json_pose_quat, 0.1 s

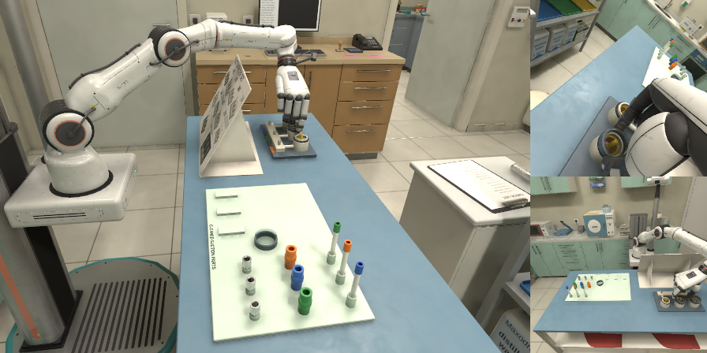R 744 172 70, 0 -1 -100, 8 -100 1, 27, tips 21 33 176, 22 99 178, 9 64 89, -15 61 79, -31 59 72. Base. Camera 440 -939 541, 15 84 -52, 99 -16 4
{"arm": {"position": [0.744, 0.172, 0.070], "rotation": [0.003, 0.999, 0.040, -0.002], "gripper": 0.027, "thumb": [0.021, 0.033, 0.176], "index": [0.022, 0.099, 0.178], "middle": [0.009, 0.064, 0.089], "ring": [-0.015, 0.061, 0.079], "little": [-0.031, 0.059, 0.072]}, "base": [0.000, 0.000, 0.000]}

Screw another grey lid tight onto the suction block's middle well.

{"arm": {"position": [0.744, 0.172, 0.071], "gripper": 0.030, "thumb": [0.021, 0.031, 0.176], "index": [0.022, 0.101, 0.179], "little": [-0.031, 0.059, 0.073]}}
